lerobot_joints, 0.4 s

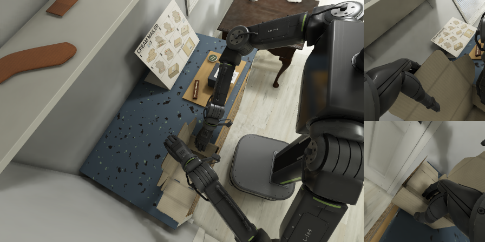R joints 68 8 -114 85 48 -23 27, 402 138 852, 2 8 -100, 23 97 8, 42, tips 13 14 104, 17 67 105, 3 70 105, -11 67 102, -23 68 92. L joints 0 60 -9 126 56 -40 4, 479 230 1050, 34 -22 -91, -77 49 -40, 81, tips 12 9 104, 17 -88 104, 3 -88 105, -10 -88 102, -24 -87 86. Torso joints 833. Base. Camera 313 391 1759, 25 -34 -91, -94 -31 -14
{"right_j1.pos": 67.5, "right_j2.pos": 7.8, "right_j3.pos": -114.3, "right_j4.pos": 85.1, "right_j5.pos": 47.9, "right_j6.pos": -22.8, "right_j7.pos": 26.6, "right_grip.pos": 53, "right_thumb_x.pos": 12.7, "right_thumb_y.pos": 13.7, "right_thumb_z.pos": 104.2, "right_index_x.pos": 17.4, "right_index_y.pos": 67.5, "right_index_z.pos": 104.9, "right_middle_x.pos": 3.3, "right_middle_y.pos": 69.8, "right_middle_z.pos": 104.7, "right_ring_x.pos": -10.8, "right_ring_y.pos": 67.0, "right_ring_z.pos": 102.4, "right_little_x.pos": -23.2, "right_little_y.pos": 67.6, "right_little_z.pos": 91.8, "left_j1.pos": 0.1, "left_j2.pos": 59.6, "left_j3.pos": -9.3, "left_j4.pos": 125.8, "left_j5.pos": 56.2, "left_j6.pos": -39.9, "left_j7.pos": 4.4, "left_grip.pos": 100, "left_thumb_x.pos": 12.1, "left_thumb_y.pos": 9.1, "left_thumb_z.pos": 103.7, "left_index_x.pos": 17.2, "left_index_y.pos": -87.7, "left_index_z.pos": 104.4, "left_middle_x.pos": 3.3, "left_middle_y.pos": -88.1, "left_middle_z.pos": 105.2, "left_ring_x.pos": -10.4, "left_ring_y.pos": -88.2, "left_ring_z.pos": 102.2, "left_little_x.pos": -23.6, "left_little_y.pos": -86.8, "left_little_z.pos": 86.4, "t1.pos": 833.3, "forward.pos": 0.0, "left.pos": 0.0, "turn_left.pos": 0.0}

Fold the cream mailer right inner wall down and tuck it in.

{"right_j1.pos": 70.3, "right_j2.pos": 3.1, "right_j3.pos": -118.3, "right_j4.pos": 81.3, "right_j5.pos": 55.5, "right_j6.pos": -25.1, "right_j7.pos": 24.9, "right_grip.pos": 37, "right_thumb_x.pos": 12.7, "right_thumb_y.pos": 21.5, "right_thumb_z.pos": 103.5, "right_index_x.pos": 17.4, "right_index_y.pos": 61.3, "right_index_z.pos": 104.9, "right_middle_x.pos": 3.4, "right_middle_y.pos": 65.0, "right_middle_z.pos": 104.4, "right_ring_x.pos": -10.8, "right_ring_y.pos": 65.1, "right_ring_z.pos": 102.3, "right_little_x.pos": -23.3, "right_little_y.pos": 62.0, "right_little_z.pos": 91.8, "left_j1.pos": 0.2, "left_j2.pos": 59.6, "left_j3.pos": -9.4, "left_j4.pos": 125.8, "left_j5.pos": 56.2, "left_j6.pos": -39.9, "left_j7.pos": 4.5, "left_grip.pos": 100, "left_thumb_x.pos": 12.2, "left_thumb_y.pos": 9.2, "left_thumb_z.pos": 104.0, "left_index_x.pos": 17.2, "left_index_y.pos": -87.8, "left_index_z.pos": 104.3, "left_middle_x.pos": 3.4, "left_middle_y.pos": -87.7, "left_middle_z.pos": 105.2, "left_ring_x.pos": -10.3, "left_ring_y.pos": -88.3, "left_ring_z.pos": 102.2, "left_little_x.pos": -24.0, "left_little_y.pos": -87.0, "left_little_z.pos": 85.9, "t1.pos": 832.7, "forward.pos": 0.0, "left.pos": -0.1, "turn_left.pos": 0.0}
